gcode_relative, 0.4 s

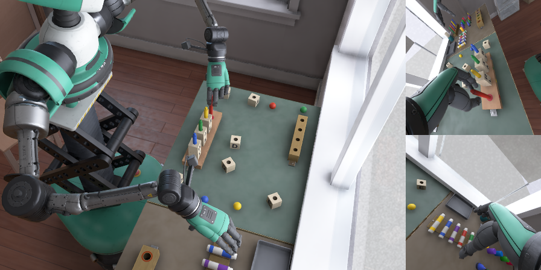R 602 -358 192, 0 0 -100, 100 0 0, 96, tips 15 -12 123, 21 106 124, 4 106 125, -13 107 122, -28 104 102. L 437 163 125, 0 1 -100, -34 94 1, 22, tips 15 -28 125, 24 -66 126, 6 -65 125, -10 -40 66, -21 -39 60. Base. Camera 708 -805 1157, -19 60 -78, 95 31 1

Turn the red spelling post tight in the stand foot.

T2 G91 G1 X-0.3 Y-1.0 Z0.4 A-0.1 B0.1 C30.7 S22.7
